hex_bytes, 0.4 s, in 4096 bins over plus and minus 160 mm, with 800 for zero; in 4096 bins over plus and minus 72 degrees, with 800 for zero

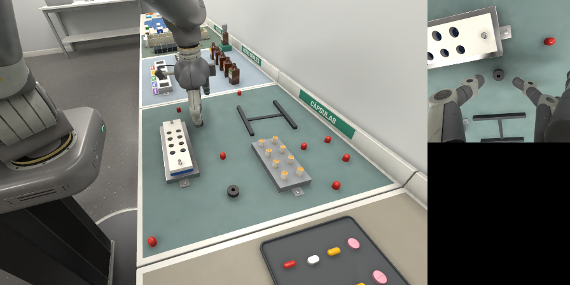R -74 358 566, 0 100 0, -3 0 100, 56, tips 0 -41 176, 30 125 156, 0 38 178, -30 122 160. Base. Camera 407, -4 65 76, 100 6 0

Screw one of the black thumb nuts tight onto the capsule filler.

7F38078FA800800800DC48008CC801800800800800742801800800800800800800
